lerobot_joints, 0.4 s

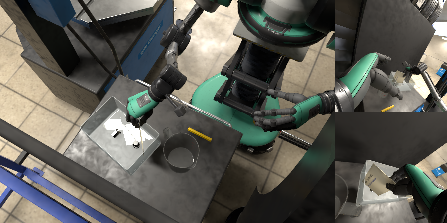R joints 39 22 -18 110 -6 -101 50, 583 -263 914, 17 -6 -98, 78 -60 17, 0, tips 19 45 124, 22 54 126, 4 52 124, -11 44 119, -27 51 109. L joints 16 36 3 143 -110 53 -131, 418 68 1097, 8 -92 -39, -93 7 -36, 96, tips 15 12 123, 21 -106 124, 4 -106 125, -13 -107 122, -28 -104 102. Torso joints 209. Camera 830 8 1826, -33 -21 -92, -48 88 -3
{"right_j1.pos": 39.3, "right_j2.pos": 22.1, "right_j3.pos": -17.9, "right_j4.pos": 110.2, "right_j5.pos": -6.0, "right_j6.pos": -100.9, "right_j7.pos": 50.1, "right_grip.pos": 0, "right_thumb_x.pos": 19.1, "right_thumb_y.pos": 44.7, "right_thumb_z.pos": 124.1, "right_index_x.pos": 21.8, "right_index_y.pos": 54.4, "right_index_z.pos": 125.7, "right_middle_x.pos": 3.6, "right_middle_y.pos": 51.6, "right_middle_z.pos": 124.3, "right_ring_x.pos": -11.4, "right_ring_y.pos": 43.6, "right_ring_z.pos": 118.9, "right_little_x.pos": -27.3, "right_little_y.pos": 50.6, "right_little_z.pos": 109.5, "left_j1.pos": 16.3, "left_j2.pos": 35.7, "left_j3.pos": 2.8, "left_j4.pos": 143.0, "left_j5.pos": -109.5, "left_j6.pos": 53.1, "left_j7.pos": -130.7, "left_grip.pos": 100, "left_thumb_x.pos": 15.0, "left_thumb_y.pos": 12.0, "left_thumb_z.pos": 123.1, "left_index_x.pos": 21.1, "left_index_y.pos": -105.6, "left_index_z.pos": 124.2, "left_middle_x.pos": 4.0, "left_middle_y.pos": -106.2, "left_middle_z.pos": 125.3, "left_ring_x.pos": -12.6, "left_ring_y.pos": -106.9, "left_ring_z.pos": 121.5, "left_little_x.pos": -28.1, "left_little_y.pos": -104.4, "left_little_z.pos": 102.2, "t1.pos": 209.2}

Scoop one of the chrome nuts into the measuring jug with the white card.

{"right_j1.pos": 38.0, "right_j2.pos": 22.8, "right_j3.pos": -16.3, "right_j4.pos": 106.9, "right_j5.pos": -5.5, "right_j6.pos": -97.4, "right_j7.pos": 50.5, "right_grip.pos": 0, "right_thumb_x.pos": 13.9, "right_thumb_y.pos": 68.6, "right_thumb_z.pos": 112.1, "right_index_x.pos": 19.7, "right_index_y.pos": 35.4, "right_index_z.pos": 116.7, "right_middle_x.pos": 4.1, "right_middle_y.pos": 46.6, "right_middle_z.pos": 121.3, "right_ring_x.pos": -11.4, "right_ring_y.pos": 43.8, "right_ring_z.pos": 119.0, "right_little_x.pos": -27.2, "right_little_y.pos": 51.4, "right_little_z.pos": 109.4, "left_j1.pos": 16.3, "left_j2.pos": 35.7, "left_j3.pos": 2.8, "left_j4.pos": 143.0, "left_j5.pos": -109.5, "left_j6.pos": 53.1, "left_j7.pos": -130.7, "left_grip.pos": 100, "left_thumb_x.pos": 15.0, "left_thumb_y.pos": 11.9, "left_thumb_z.pos": 123.1, "left_index_x.pos": 21.1, "left_index_y.pos": -105.6, "left_index_z.pos": 124.2, "left_middle_x.pos": 4.0, "left_middle_y.pos": -106.2, "left_middle_z.pos": 125.3, "left_ring_x.pos": -12.6, "left_ring_y.pos": -106.9, "left_ring_z.pos": 121.5, "left_little_x.pos": -28.1, "left_little_y.pos": -104.4, "left_little_z.pos": 102.2, "t1.pos": 209.2}
